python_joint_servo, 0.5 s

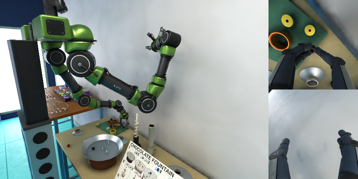R joints 32 51 116 102 -108 25, 566 -245 860, 62 73 29, 33 -58 75, 126, tips 0 -75 146, 12 74 147, -12 74 147. L joints -4 20 55 37 -53 114, 612 133 46, 0 0 -100, 60 -80 0, 6, tips 0 12 145, 12 -11 146, -12 -11 146. Torso joints 709. Base. Camera -207 -907 810, 65 71 -28, 74 -67 2
right.servo_j([0.553, 0.887, 2.023, 1.779, -1.884, 0.428])
right.gripper.move(0.126)
right.move_thumb(0.000, -0.075, 0.146)
right.move_index(0.012, 0.074, 0.147)
right.move_middle(-0.012, 0.074, 0.147)
left.servo_j([-0.064, 0.352, 0.968, 0.654, -0.930, 1.983])
left.gripper.move(0.006)
left.move_thumb(0.000, 0.012, 0.145)
left.move_index(0.012, -0.011, 0.146)
left.move_middle(-0.012, -0.011, 0.146)
torso.move(0.709)
base.move(0.000, 0.000, 0.000)

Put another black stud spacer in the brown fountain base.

right.servo_j([0.554, 0.887, 2.024, 1.780, -1.884, 0.429])
left.servo_j([-0.117, 0.264, 1.215, 0.563, -1.079, 2.095])
left.gripper.move(0.000)
left.move_thumb(0.000, 0.004, 0.142)
left.move_index(0.012, -0.004, 0.143)
left.move_middle(-0.012, -0.005, 0.144)
